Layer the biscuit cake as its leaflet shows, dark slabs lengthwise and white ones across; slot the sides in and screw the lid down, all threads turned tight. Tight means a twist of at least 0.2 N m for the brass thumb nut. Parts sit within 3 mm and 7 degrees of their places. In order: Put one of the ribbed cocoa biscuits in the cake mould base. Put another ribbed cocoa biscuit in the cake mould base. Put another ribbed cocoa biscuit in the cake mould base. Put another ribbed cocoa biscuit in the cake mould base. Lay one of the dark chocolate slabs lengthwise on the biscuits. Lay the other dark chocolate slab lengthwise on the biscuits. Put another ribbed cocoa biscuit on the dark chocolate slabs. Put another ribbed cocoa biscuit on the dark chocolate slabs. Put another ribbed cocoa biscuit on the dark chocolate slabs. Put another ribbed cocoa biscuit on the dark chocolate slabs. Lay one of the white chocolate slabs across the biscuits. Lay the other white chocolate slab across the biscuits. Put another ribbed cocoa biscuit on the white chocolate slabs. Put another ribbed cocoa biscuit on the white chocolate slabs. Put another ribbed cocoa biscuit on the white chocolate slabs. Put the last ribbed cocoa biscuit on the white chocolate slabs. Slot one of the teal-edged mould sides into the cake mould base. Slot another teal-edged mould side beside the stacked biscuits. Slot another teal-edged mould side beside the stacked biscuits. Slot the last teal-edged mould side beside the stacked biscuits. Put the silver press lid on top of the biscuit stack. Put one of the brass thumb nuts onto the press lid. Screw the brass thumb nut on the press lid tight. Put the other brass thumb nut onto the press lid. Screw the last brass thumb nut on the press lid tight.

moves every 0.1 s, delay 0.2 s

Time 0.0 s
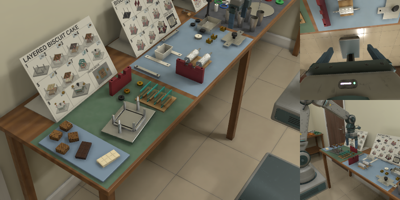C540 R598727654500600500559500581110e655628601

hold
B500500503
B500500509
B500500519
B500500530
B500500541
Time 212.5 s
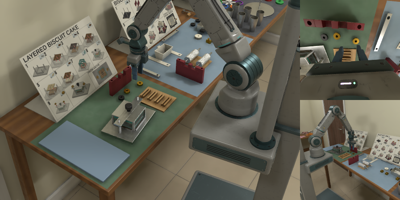C540 R489778623500600500544500590042e535651596

R501509503
R500505500
hold
R500501500
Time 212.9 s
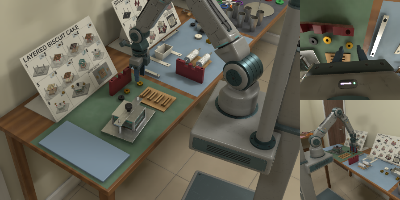C540 R491786629500600500543500590042e533655601

R500501500
R500501500
hold
hold
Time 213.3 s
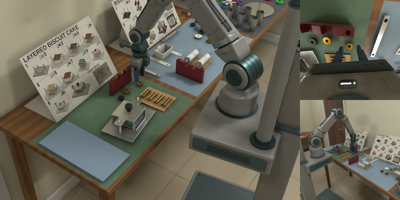C540 R491787629500600500543500590042e533656601

R501507498500500500496
R502514497
R502518497
R501518499
R500515500
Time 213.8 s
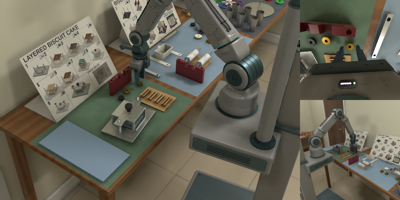C540 R491789629500600500543500590038e531657601

R499509500
R500504500
hold
hold
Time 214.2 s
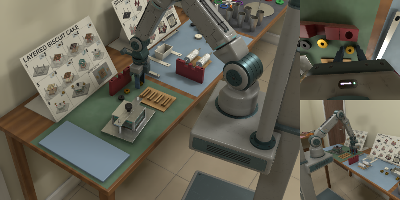C540 R492795628500600500543500590038e529661603

R500500500
R500499500500500500472
hold
hold
hold
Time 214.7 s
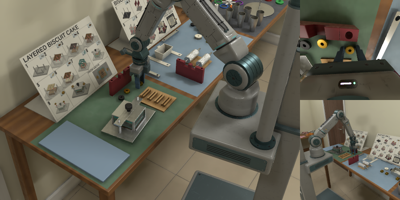C540 R491795628500600500543500590026e529661603

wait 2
R500496500
R500491499
R501484498500497500500
R501479496500492500500
R500479493500483500500
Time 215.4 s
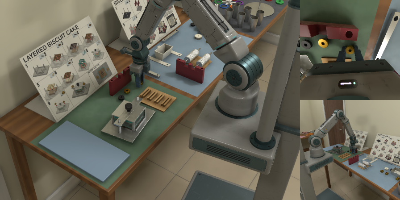C540 R491794628500600500543500590026e530660602

R500482489500475500500
R500485486500469500500
R500486485500467500500
R501487484500466499500
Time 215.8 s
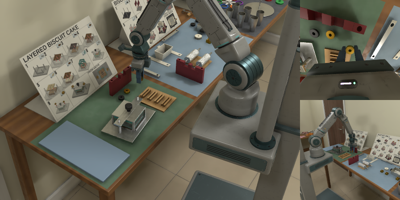C540 R492786625500600500522500597026e534654600

R500487483500466500500
R501487483500466500500
R501487483500466500500
R501488482500466500500
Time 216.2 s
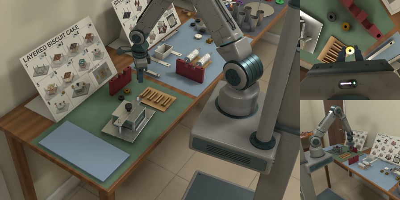C540 R492780619500600500474500597026e539650599

R500489481500466500500
R501489481500466500500
R501489481500466499500
R501490481500466499500e510496502
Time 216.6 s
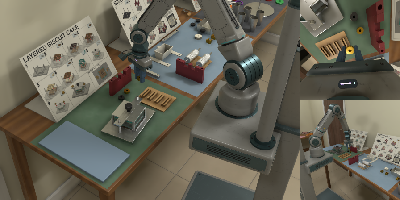C540 R492775611500600501431499573026e544646598

R501490480499466500500
R501491479499467500500
R501492479500467500500
R500493478500466500500
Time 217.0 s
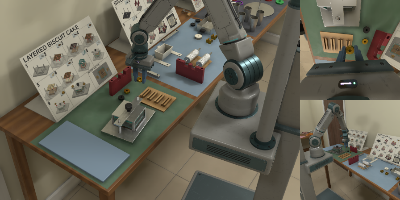C540 R492771604500600501407500537026e548644598

R501493478500466500500
R502494477500466500500
R501495476500466500500
R501497476499467500500
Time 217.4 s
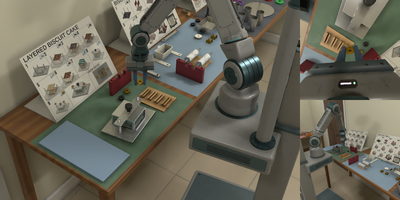C540 R492768594500600500401500483026e550643598

R501499478499469500500
R501502481500474500500
R500504483500479500500
R500506488500486500500
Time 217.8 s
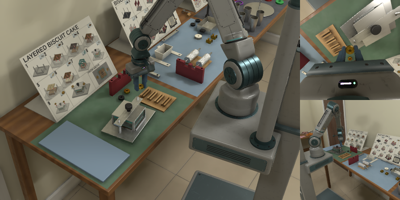C540 R493766585500600500420500440026e551643598

R501508494500492500500
R501507498
R500504499500499500500
R500502500
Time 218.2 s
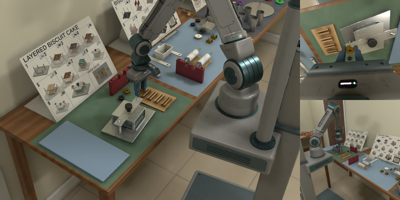C540 R493769580500600500436500423026e548644599

R500502500
hold
hold
hold
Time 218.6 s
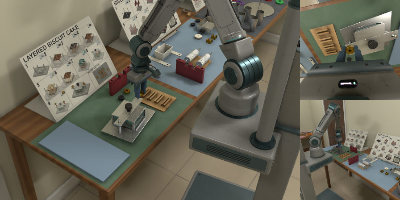C540 R493770580500600500436500423026e547645599

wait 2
R497502503
R494504505
R493505506
R494504505
R496503503
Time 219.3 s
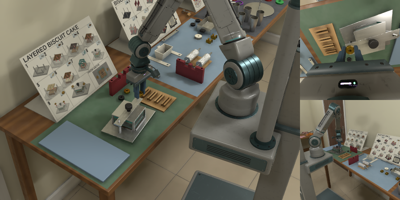C540 R492771580500600500436500423026e546646600

R499503501
R500504500
R500505499
hold
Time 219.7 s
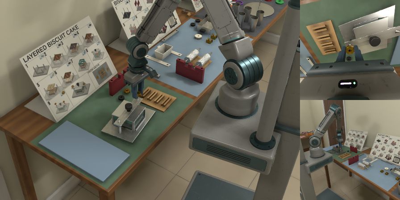C540 R490773582500600500436500423026e544648601

R500501500
hold
hold
R500503500
R500506500
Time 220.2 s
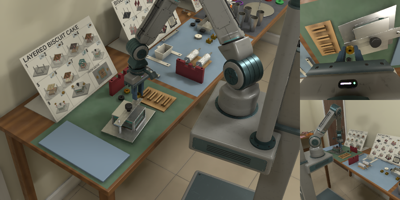C540 R490774582500600500436500423026e543648601

R500506500
R500505500500503500500
R500503500500521500500
R500501500500542500500
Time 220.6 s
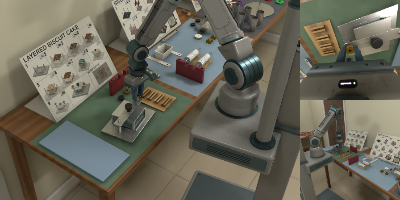C540 R490776582500600500436500423026e542649601

R501500500500553500500
R501500500500555500500
R501500500500554500500
R501500500500554500500
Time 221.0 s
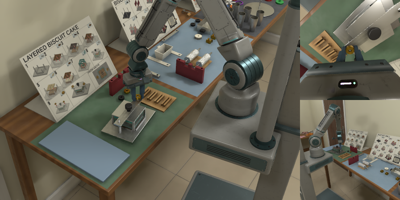C540 R490777582500600500408500462026e540647596

R501500500500555500500
R501500500500555500500
R501500500500555500500
R501500500500554500500
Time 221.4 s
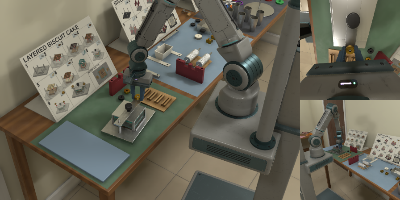C540 R490777582500600500408500538026e538644587

R501500500500554500500
R501500500500555500500
R502501499500555500500
R502501499500554500500
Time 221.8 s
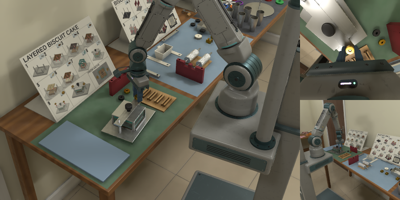C540 R490777582500600500461499592026e535642579

R502501499499554499500
R501501499499555499500
R501501499500555500500
R501501499500554500500
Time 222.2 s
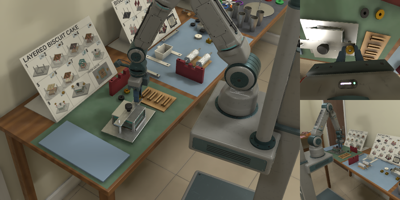C540 R490777582500600500538500592026e533642572

R501501499500554500500
R501501499499555500500
R501501499499555500500
R501501499499554499500e495502486
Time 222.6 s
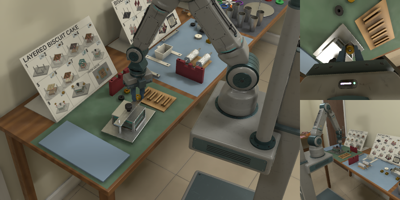C540 R490777582500600501592500538026e531642564

R501501500500554499500
R501501500500555500500
R501501500500555500500
R501501500500555499500
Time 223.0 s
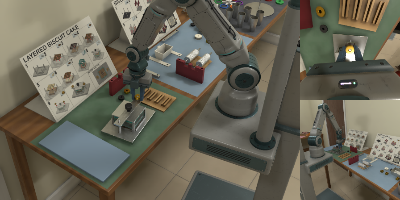C540 R490777581500600500593500462025e529643558

R501501500500554499500
R501501500500551500500
R502501500500533500500
hold
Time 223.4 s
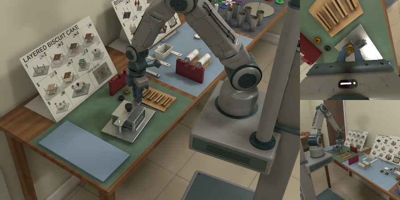C540 R490777582500600500538500408025e526644550

hold
hold
R502501499500499499513
hold
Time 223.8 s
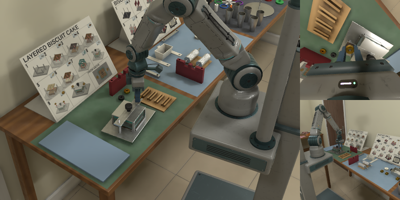C540 R489777582499600500509500400025e525645547

hold
hold
R500499500
R500497500
R500497500500489500500
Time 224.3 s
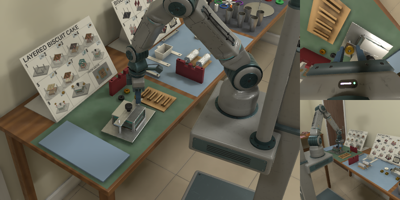C540 R490777581500600500510500400038e525646546

R500498501500468500500
R500499501500451500500
R501499501500446500500
R501500500500445500500
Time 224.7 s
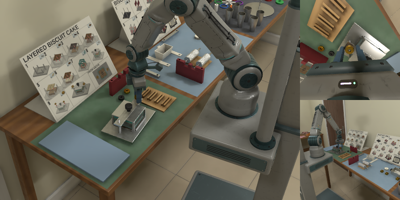C540 R490776581500600500529500404038e526644548

R500500500499445500500
R500500500499445500500
R500500500500446500500
R500500500500446500500
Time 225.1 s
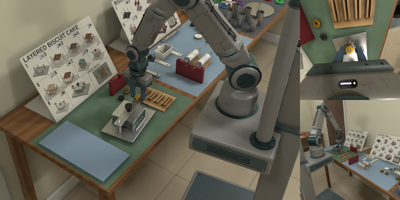C540 R490776582500600501583500445038e529642556

R500500500500446500500
R500500501500446500500
R500500500500445500500
R500500500500445500500
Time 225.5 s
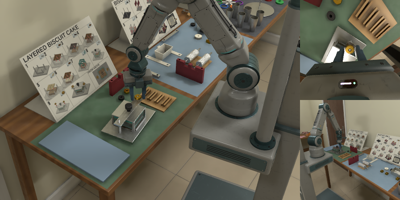C540 R490776582500600500596500529038e531642564

R500499500500446500500
R500500500500446500500
R500500500500446500500
R500500500500446500500
